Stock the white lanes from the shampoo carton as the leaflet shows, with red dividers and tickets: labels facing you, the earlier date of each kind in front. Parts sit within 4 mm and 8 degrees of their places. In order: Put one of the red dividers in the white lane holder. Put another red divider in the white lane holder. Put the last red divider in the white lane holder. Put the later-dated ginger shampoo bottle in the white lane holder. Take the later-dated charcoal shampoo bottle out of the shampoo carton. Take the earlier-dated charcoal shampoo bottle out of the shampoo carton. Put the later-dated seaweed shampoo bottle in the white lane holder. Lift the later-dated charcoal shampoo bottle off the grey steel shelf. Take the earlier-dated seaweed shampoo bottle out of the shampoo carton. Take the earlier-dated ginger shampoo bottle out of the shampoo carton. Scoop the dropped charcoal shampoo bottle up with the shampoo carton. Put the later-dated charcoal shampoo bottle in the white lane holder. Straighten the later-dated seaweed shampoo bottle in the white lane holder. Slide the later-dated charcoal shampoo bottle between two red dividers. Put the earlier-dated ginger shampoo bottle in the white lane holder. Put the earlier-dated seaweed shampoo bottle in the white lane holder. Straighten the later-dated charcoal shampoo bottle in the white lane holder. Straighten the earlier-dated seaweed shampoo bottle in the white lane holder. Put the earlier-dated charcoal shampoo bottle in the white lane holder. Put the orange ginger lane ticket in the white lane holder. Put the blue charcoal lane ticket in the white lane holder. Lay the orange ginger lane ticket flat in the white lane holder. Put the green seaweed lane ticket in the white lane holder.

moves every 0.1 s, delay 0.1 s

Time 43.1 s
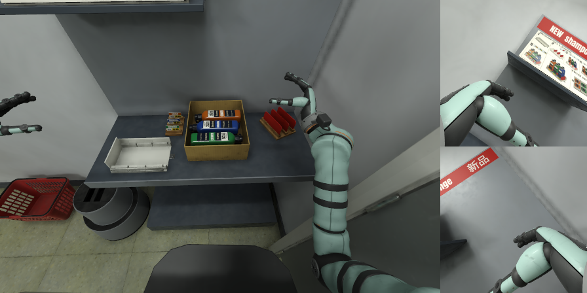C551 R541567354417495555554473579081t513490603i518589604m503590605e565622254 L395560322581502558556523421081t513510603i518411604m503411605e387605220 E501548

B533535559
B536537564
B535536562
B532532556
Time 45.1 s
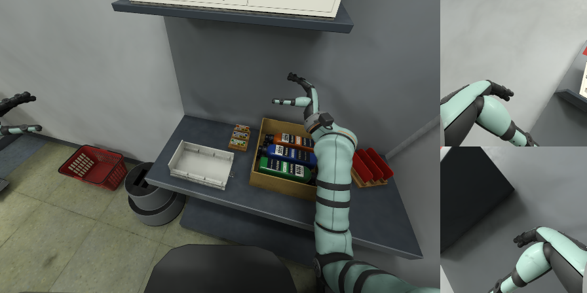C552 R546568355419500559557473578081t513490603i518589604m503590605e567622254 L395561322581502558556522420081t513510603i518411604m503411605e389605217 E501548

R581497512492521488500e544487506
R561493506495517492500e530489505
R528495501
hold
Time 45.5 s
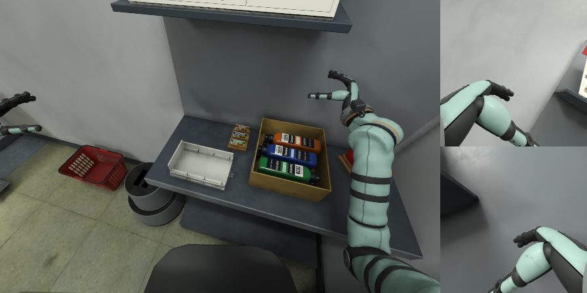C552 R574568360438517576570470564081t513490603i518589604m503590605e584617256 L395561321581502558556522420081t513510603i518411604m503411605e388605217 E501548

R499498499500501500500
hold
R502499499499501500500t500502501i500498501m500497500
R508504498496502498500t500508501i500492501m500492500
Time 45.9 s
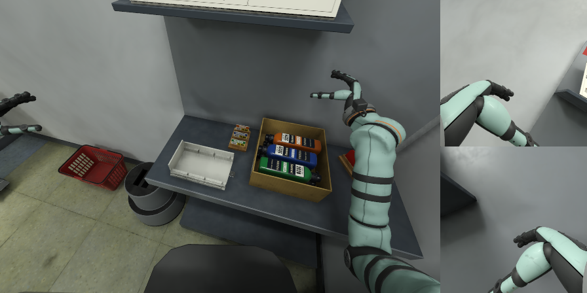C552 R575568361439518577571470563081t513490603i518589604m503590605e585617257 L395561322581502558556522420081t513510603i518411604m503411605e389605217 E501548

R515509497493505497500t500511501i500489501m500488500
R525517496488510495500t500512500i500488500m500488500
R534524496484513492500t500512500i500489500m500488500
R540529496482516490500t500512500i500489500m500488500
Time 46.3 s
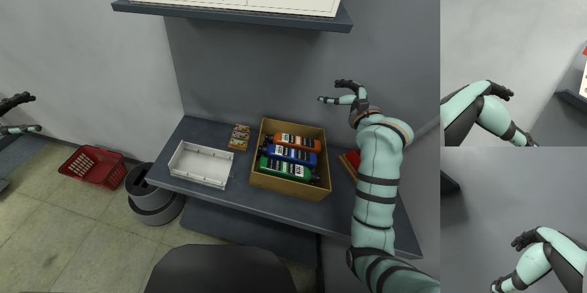C552 R583575360449533580576474559062t513502604i518576605m503577605e585617256 L395561321581502558556522420081t513510603i518411604m503411605e388605217 E501548

R543532496481517488500t500514500i500488500m500488500
R544532496480516488500t500513500i500489500m500488500
R545531495479516488500t500511500i500488500m500488500
R546530493476515489500t500508500i500494500m500495500
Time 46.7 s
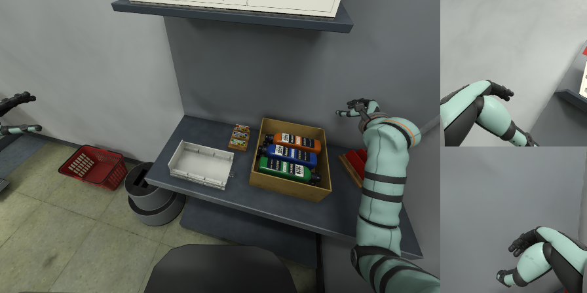C552 R603591358476562575585476547033t513517605i518562606m503562605e588616256 L395561322581502558556522420081t513510603i518411604m503411605e388605217 E501548

R545529490474515491500t500503500i500495500m500495500
R543526488473514493500i500498500m500499500e508488517
R541524487472513495500t501508498i500492498m500495499e508486520
R540523486471513496500t500502500i500499500m500499500e506485523
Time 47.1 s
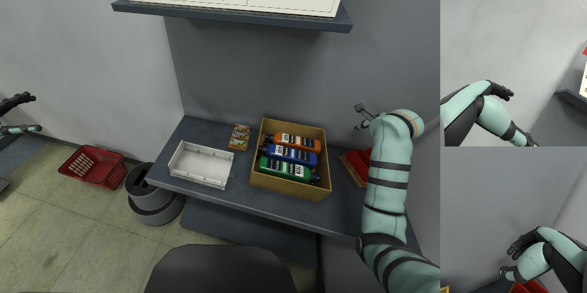C552 R623605353499588547591482537022t513522605i518556606m503557605e591612261 L395561322581502558556522420081t513510603i518411604m503411605e388605217 E501548

R538523486470513496500t500507498i500495499m500497499e505483524
R535523486470512497500t499498501i500503501m500501501e505480525
R533523486470511498500m500501500e506478525
R530522487471510499500m500501500e507475525
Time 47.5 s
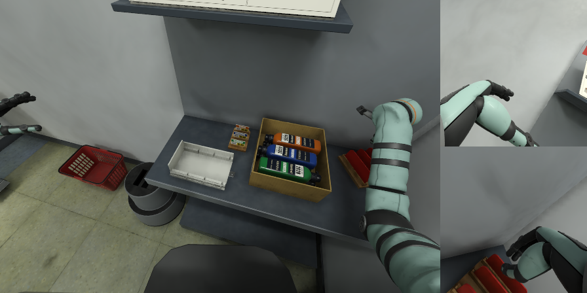C552 R640616346508600503596492525015t513526604i518553605m503555605e594605271 L395561321581502558556522420081t513510603i518411604m503411605e388605217 E501548

R525521488473509500500i500501500e506473525
R517517491479507500500e504475522
R509512495486505500500
R504506497493502500500
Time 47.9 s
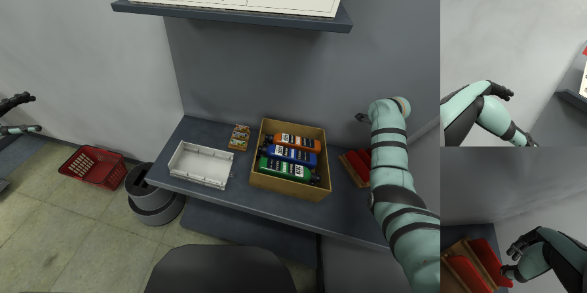C552 R649625340506594466599499515019t512524605i518555605m503555605e596594281 L395561321581502558556522420081t513510603i518411604m503411605e388605217 E501548

hold
hold
hold
hold
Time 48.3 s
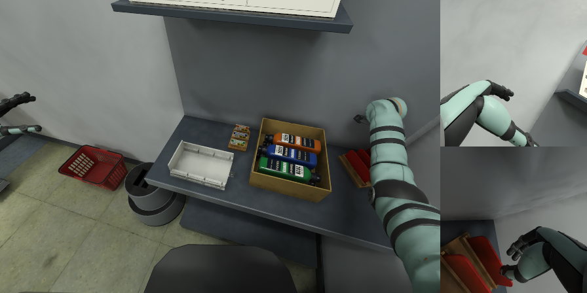C552 R650626340506593463599499514019t512524605i518555605m503555605e596591284 L395561321581502558556522420081t513510603i518411604m503411605e388605217 E501548

hold
R500498499
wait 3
R500504496500500501500
R500509494
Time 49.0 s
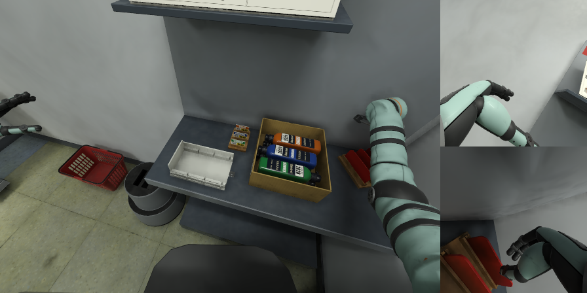C552 R650627340506593463599500514019t512524605i518555605m503555605e596592283 L395561321581502558556522420081t513510603i518411604m503411605e388605217 E501548

R500511495
R500512497t500504500i500497500m500498500
R500511497t500507500i500495500m500496500
R500508497i500495500m500496500
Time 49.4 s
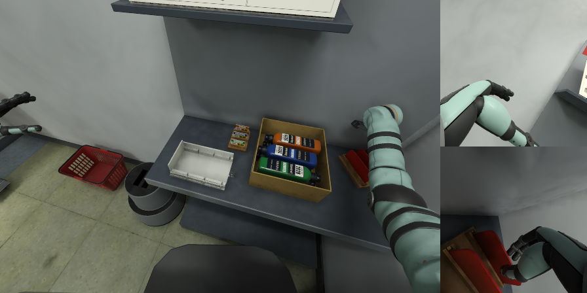C552 R650632338505593463599500514016t512525605i518554605m503554605e596594282 L395561321581502558556522420081t513510603i518411604m503411605e388605217 E501548

R500504498t500506500i500494500m500495500
Rt500506500i500494500m500495500
Rt500506500i500494500m500495500
Rt500505499i500494499m500495500
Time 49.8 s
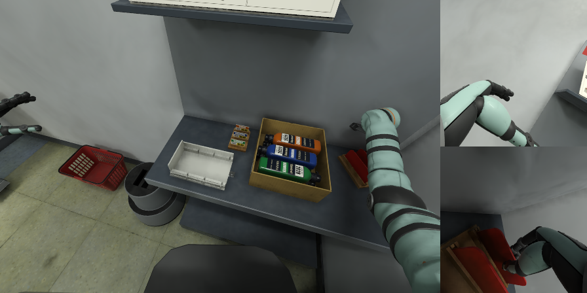C552 R650634338505593463599500514003t512532605i518547606m503548605e596594281 L395561321581502558556522420081t513510603i518411604m503411605e388605217 E501548

Rt500501499i500499499m500495500
Rt500503499i500498499m500499500
Rt501510497i499494498m500499499
Rt502517494i499490497m500498498
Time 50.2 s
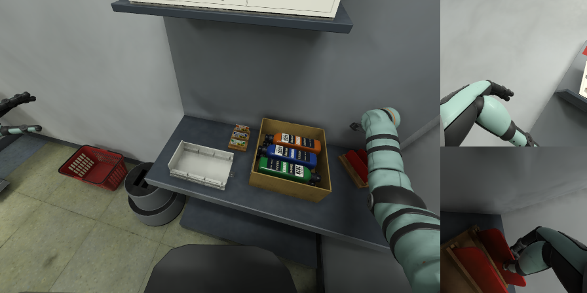C552 R650634338505593463599500514000t512533605i518546606m503546606e596594281 L395561321581502558556522420081t513510603i518411604m503411605e388605217 E501548

R500498499t502520492i499487495m500495497
R500491499
R500483499t502518493
R497476500502497498500
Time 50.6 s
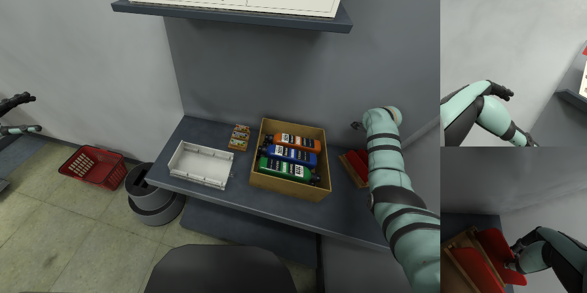C552 R650632338505593463599500514000t513535605i519545606m503546605e596594281 L395561321581502558556522420081t513510603i518411604m503411605e388605217 E501548

R493471501503493494500
R483466504503488490500
R471463507503482487500e496518484
R460466509503477486500e498518481
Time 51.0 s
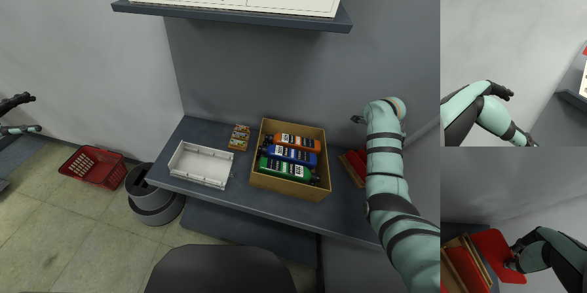C552 R645619340520593469595488528000t513535605i519545606m503546605e595598278 L395561321581502558556522420081t513510603i518411604m503411605e388605217 E501548

R452472510502474486500e497516482
R447478510501474487500e497513484
R444483509500474488500e499510486
R443488507499474490500e500508489
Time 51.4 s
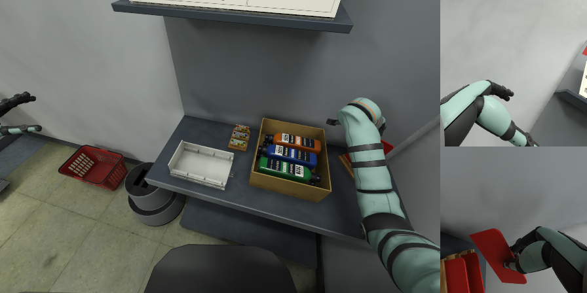C552 R624607345549586486573469560000t513535605i519545606m503546605e594606270 L395561321581502558556522420081t513510603i518411604m503411605e388605217 E501548

R443491506499474492500e500505492
R443493504498475493500e499503495
R442495502498476494500e498502497
R442497501498476496500e497502500
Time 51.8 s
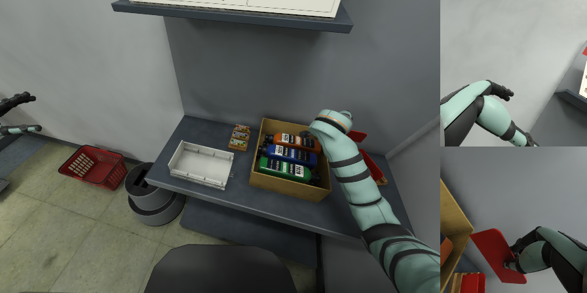C552 R599603348561579505541463583000t513535605i519545606m503546605e594608266 L395561321581502558556522420081t513510603i518411604m503411605e388605217 E501548

R442499500498476497500e496502502
R443500499498477497500e495501503
R443501497497478498500e494500505
R443503495497478500500e493500506
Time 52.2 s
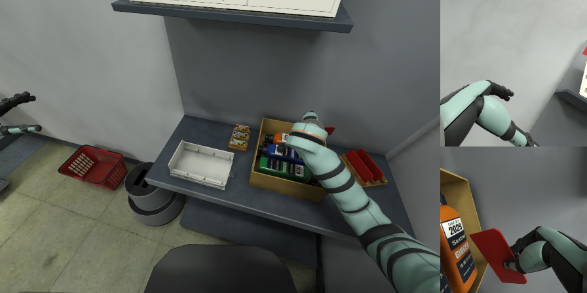C552 R574603349561575525507464593000t513535605i519545606m503546605e592609267 L395561321581502558556522420081t513510603i518411604m503411605e388605217 E501548

R444504494497478501500e492501507
R445505494498479501500e492500508
R445506494498479501500e491499509
R446506493497479501500e490498510
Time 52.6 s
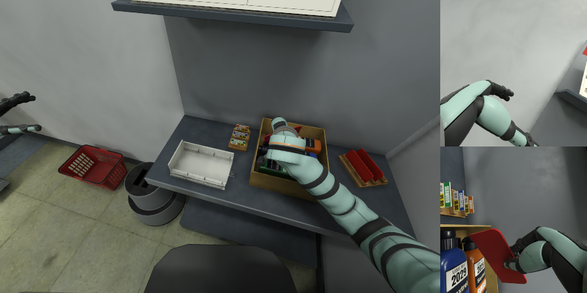C552 R549605347550577540477467592000t513535605i519545606m503546605e588609270 L395561321581502558556522420081t513510603i518411604m503411605e388605217 E501548

R446507492496479502500e489497511
R445508491496479502500e489496512
R445509491496479502500e488495514
R445510492496479501500e487493515
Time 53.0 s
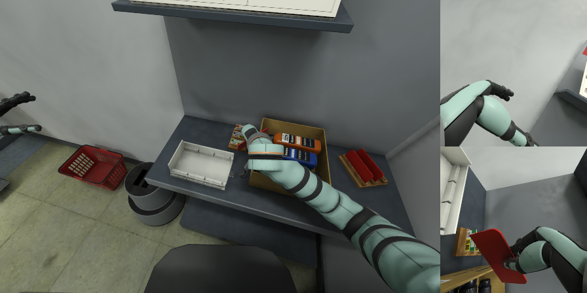C552 R524608344535580549450471582000t513535605i519545606m503546605e583608274 L395561321581502558556522420081t513510603i518411604m503411605e388605217 E501548

R445511492495479501500e485492517
R446512492494478500500
R446513493494477499500i497487494m501494497
R446514495492476498500
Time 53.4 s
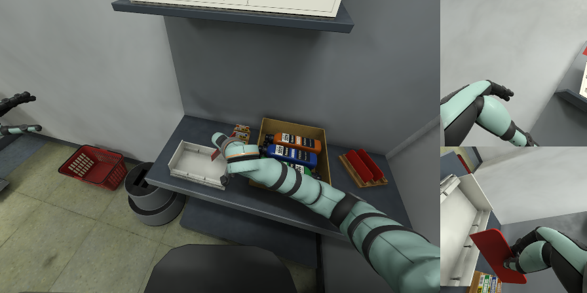C552 R499614341519583552427477564000t512535605i519545606m503546605e576605282 L395561321581502558556522420081t513510603i518411604m503411605e388605217 E501548

R448516497491476497500
R453517500490477496500t503518493i501488495
R461518503489480495500
R476516505490485496500
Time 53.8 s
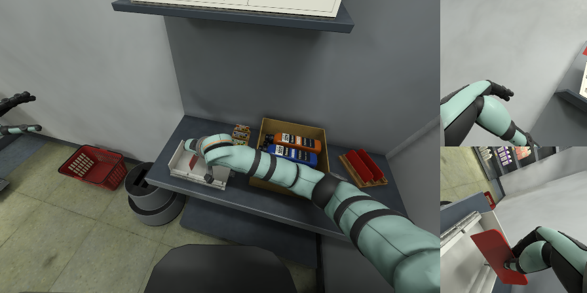C552 R477622340508589544408490538000t512535605i517545606m504546605e566598291 L395561321581502558556522420081t513510603i518411604m503411605e389605217 E501548

R489512505492490497500
R496506503
hold
hold
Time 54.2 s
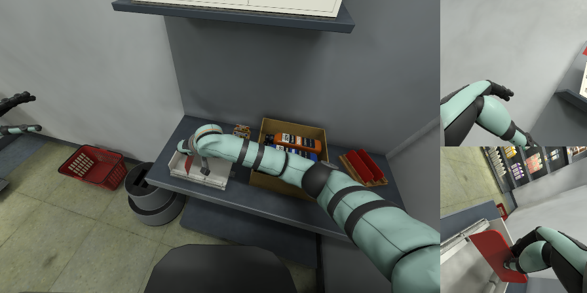C552 R472627341507593537404497527000t512535605i519544606m504546605e560592296 L395561321581502558556522420081t513510603i518411604m503411605e389605217 E501548

hold
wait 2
R502499499
R502499499500499500500
hold
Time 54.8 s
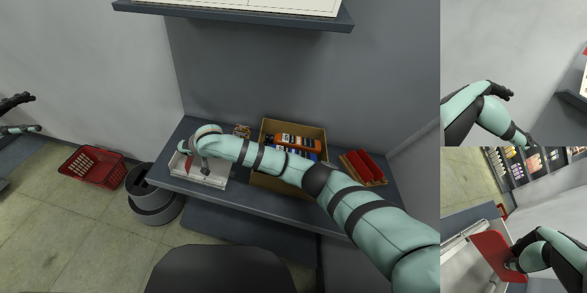C552 R472627341507593537404497527000t512535605i519544606m504546605e560592296 L395561321581502558556522420081t513510603i518411604m503411605e389605217 E501548

R501498499500500500500
hold
hold
R502501499500503501500
R503503500500506502500t504518493i498487495
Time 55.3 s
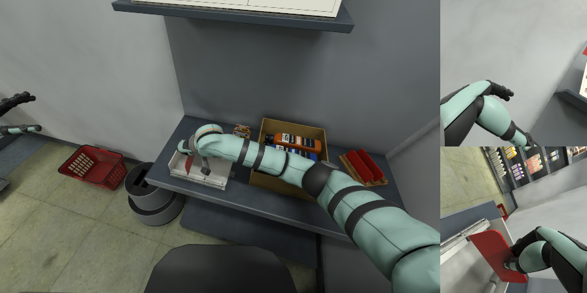C552 R472627342507593537404497527000t512535605i519544606m504546605e560592296 L395561321581502558556522420081t513510603i518411604m503411605e389605217 E501548

R502504501501506503500
R502505500501505502500
R501503499
R501500499
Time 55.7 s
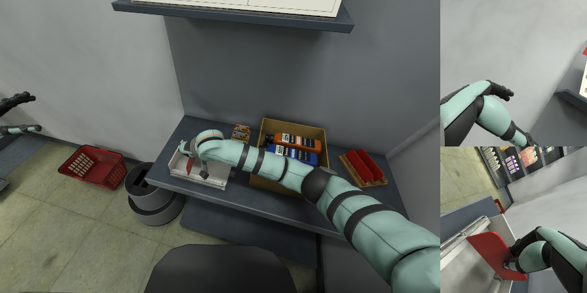C552 R472630342507593537406494535000t513534605i521543606m504546605e560595294 L395561321581502558556522420081t513510603i518411604m503411605e389605217 E501548

hold
Ri496488494
hold
hold
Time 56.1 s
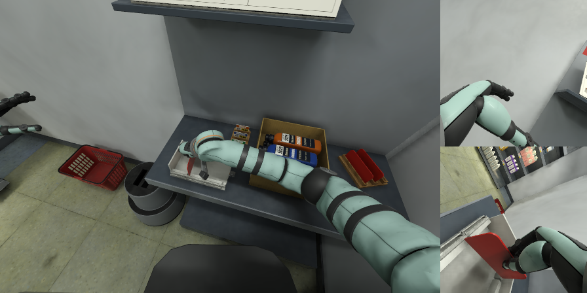C552 R472630342507593537406494535000t513533605i522541605m504546605e560595293 L395561321581502558556522420081t513510603i518411604m503411605e389605217 E501548

hold
Rt505520492
hold
hold
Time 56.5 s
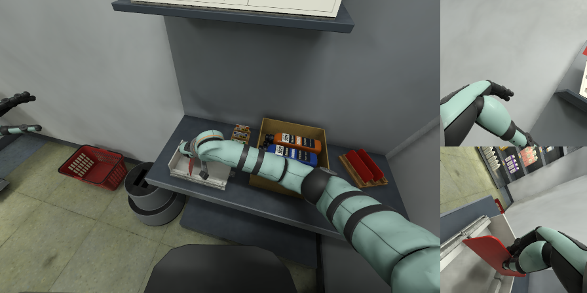C552 R472630342507593537406494535000t513533605i523541605m504546605e560595293 L395561321581502558556522420081t513510603i518411604m503411605e389605217 E501548

R500498499501504500500
R500497499502507500500
R500497499503509500500
R500498498503509500500
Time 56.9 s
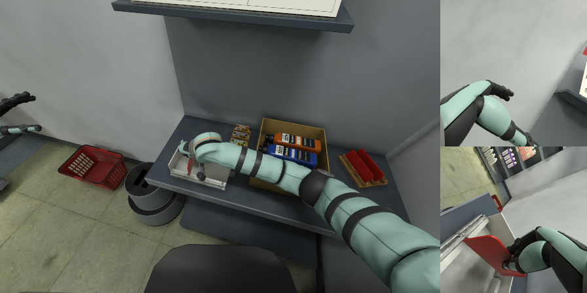C552 R472630342510592538409493541000t513533605i523541605m504546605e559596292 L395561321581502558556522420081t513510603i518411604m503411605e389605217 E501548

R499498498503509499500
R499498499502508499500e491502498
R500498499501505500500t506521492
hold
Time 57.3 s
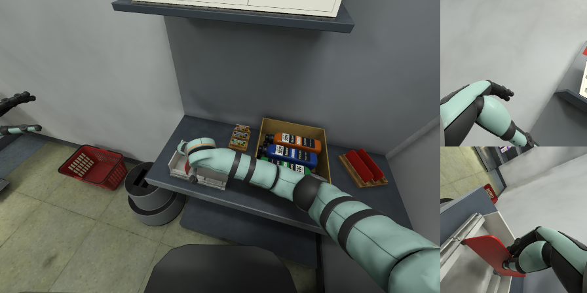C552 R472630342516591539415492552000t513533605i523541605m504546605e555598291 L395561321581502558556522420081t513510603i518411604m503411605e389605217 E501548

hold
R502500500499498499500
R502501501499497499500
R502501501499498499500
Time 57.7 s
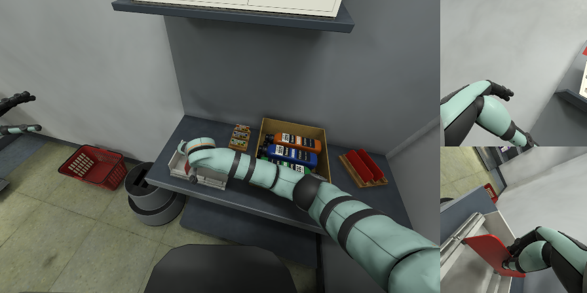C552 R472630342516591539414493551000t514533606i523541605m504546605e555598291 L395561321581502558556522420081t513510603i518411604m503411605e389605217 E501548

R501501500
R501501500
R502500501
R502501500
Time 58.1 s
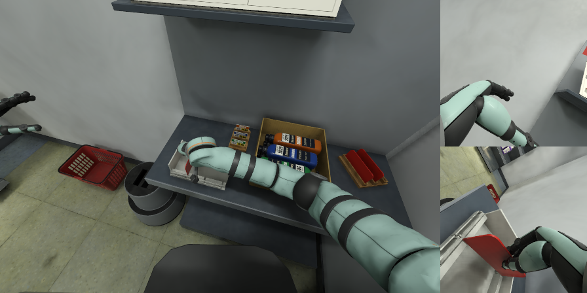C552 R472631343516591538414494550000t514533606i523541605m504546605e555598291 L395561321581502558556522420081t513510603i518411604m503411605e389605217 E501548

R501503499t506521491
R501505499
R501507499
R501507499
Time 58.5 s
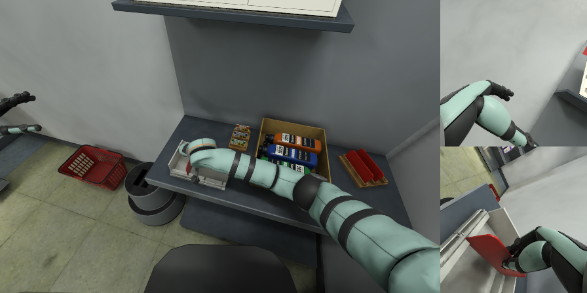C552 R472633343516591538414494550000t514533605i523541605m504546605e555598291 L395561321581502558556522420081t513510603i518411604m503411605e389605217 E501548

R500505498
R500502498
R501500499
hold
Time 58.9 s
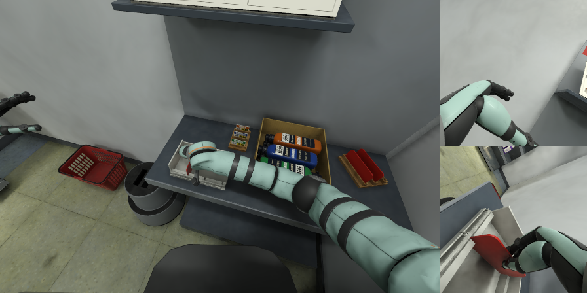C552 R472636343516591538414494550000t514533605i523541605m504546605e555599290 L395561321581502558556522420081t513510603i518411604m503411605e389605217 E501548

hold
Rt504511496i495494497m500497498
Rt501500500i500499500m500499500
Rt500499500i501501500m500501500
Rt500499500i502501500m500502500
Rt501499500i501502500m500503500
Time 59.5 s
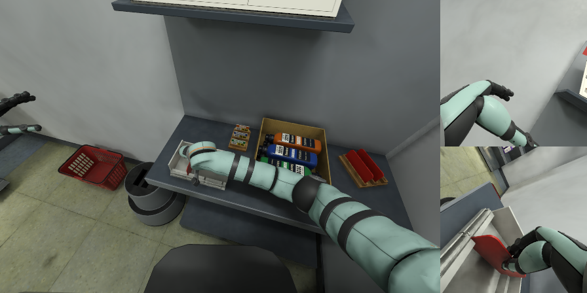C552 R472636343516591538414494550001t513531606i523542605m504547605e555599290 L395561321581502558556522420081t513510603i518411604m503411605e389605217 E501548

Rt501498500i501503500m500503500
Rt500492499i499509500m500507500
Rt499494499i497509500m500505500
Rt499496499i496507500m500502500
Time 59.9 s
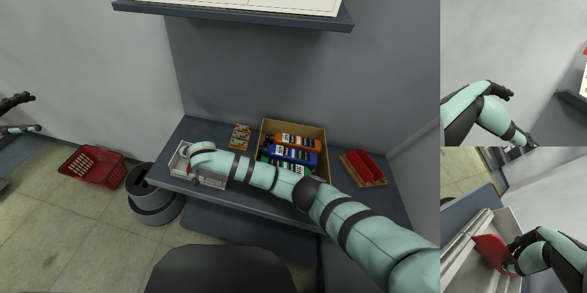C552 R472636343516591538414494550007t514529606i524546605m504551605e555599290 L395561321581502558556522420081t513510603i518411604m503411605e389605217 E501548

hold
Ri497501500
R501498499
hold
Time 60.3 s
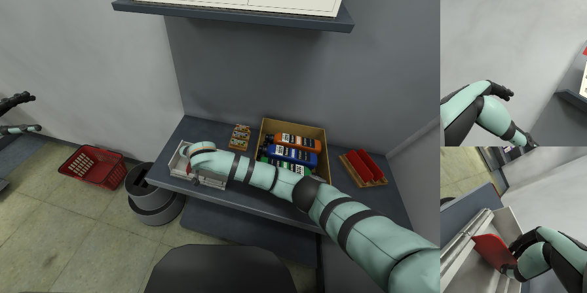C552 R472636343516591538414494550015t513525605i519553605m504553605e555599290 L395561321581502558556522420081t513510603i518411604m503411605e389605217 E501548

hold
hold
hold
hold
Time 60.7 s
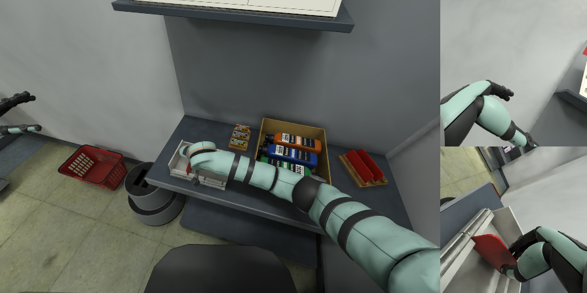C552 R472636343516591538414494550015t513525605i518553605m504553605e555599290 L395561321581502558556522420081t513510603i518411604m503411605e389605217 E501548

R500488498
R501478497501500501500
R508476496506504503500
R518478496512509504500t500498500i500502500m500502500
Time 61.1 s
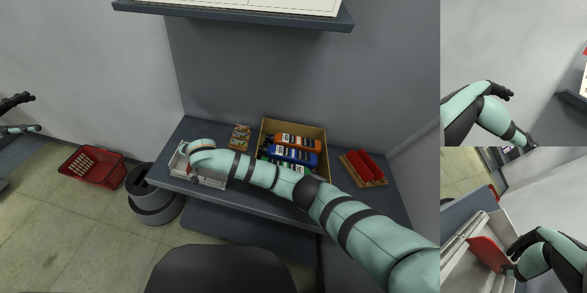C552 R472631342516591539414493550015t513525605i518553605m504553605e555598291 L395561321581502558556522420081t513510603i518411604m503411605e389605217 E501548

R534480498516514506500
R548483501517519507500t500499500e531519478
R556486502516521506500e529518476
R558489504514522504500e525517474
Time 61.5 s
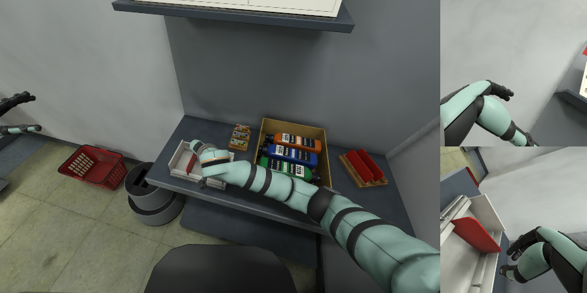C552 R486623343518583554427475563019t513524605i518555605m504555605e566605284 L395561321581502558556522420081t513510603i518411604m503411605e389605217 E501548

R559491505511524503500e520515475
R558492505509524502500e515512477
R558493505507524501500e511511479
R558493504505524500500e507509482
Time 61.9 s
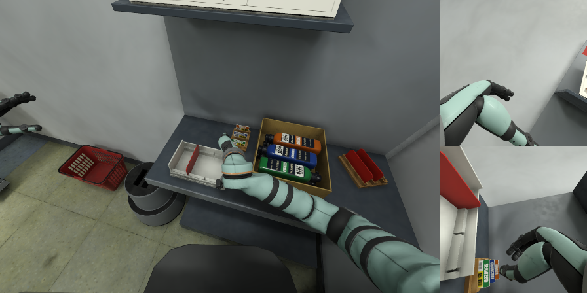C552 R511619345532574558453459578019t513524605i518555605m504555605e575612273 L395561321581502558556522420081t513510603i518411604m503411605e388605217 E501548

R555494504503524499500e503508485
R553496504502524499500e499507487
R555496503502525499500e498507489
R558496502501526500500e497506491
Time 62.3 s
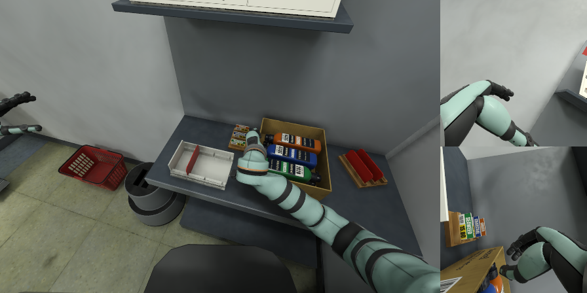C552 R536617347551572547483455588019t513524605i518555605m504555605e578615266 L395561322581502558556522420081t513510603i518411604m503411605e388605217 E501548

R560497501500526501500e496505493
R561498500500526501500e496503495
R561499498500526502500e497501498
R561500497500526503500e497500501
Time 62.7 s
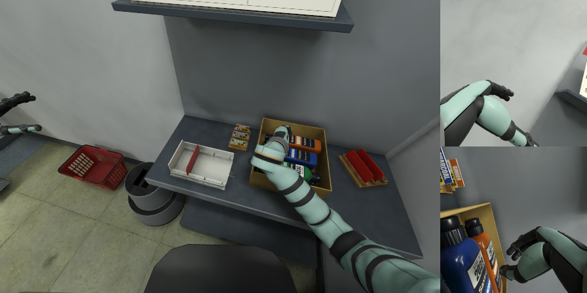C552 R562616348564573525518455587019t513524605i518555605m504555605e577617263 L395561321581502558556522420081t513510603i518411604m503411605e388605217 E501548

R561500497500526504500e497499503
R560501496500525506500e499498506
R557502495500523507500e501496508
R555502494499521507500e501495510
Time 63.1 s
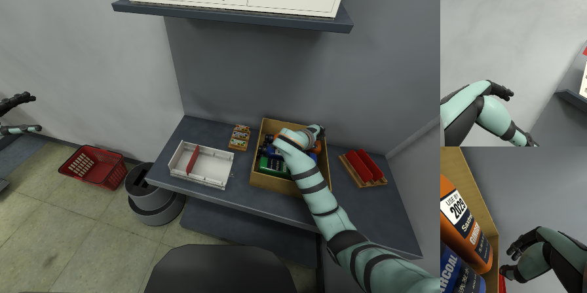C552 R589616346563577500552458574019t513524605i518555605m504555605e576617264 L395561321581502558556522420081t513510603i518411604m503411605e388605217 E501548

R557503493499522509500e503492513
R560505493500523511500e506489517
R561506492499523513500e508485521
R561507491499524515500e511480524
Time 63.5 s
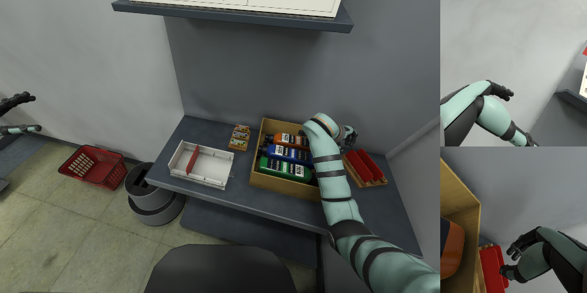C552 R613618343548585480579468552019t513524605i518555605m504555605e578613269 L395561321581502558556522420081t513510603i518411604m503411605e388605217 E501548

R556509491498522516500e514477525
R547511492498519516500e516475524
R532511494499515514500
R518509496499510510500
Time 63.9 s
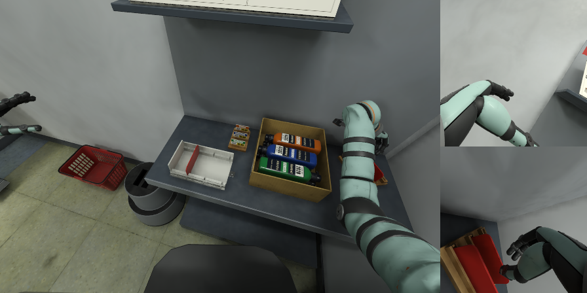C552 R636623338517592465597490523019t513524605i518555605m504555605e584604280 L395561321581502558556522420081t513510603i518411604m503411605e388605217 E501548

R507505497499504505500
R502501498500501502500
hold
hold
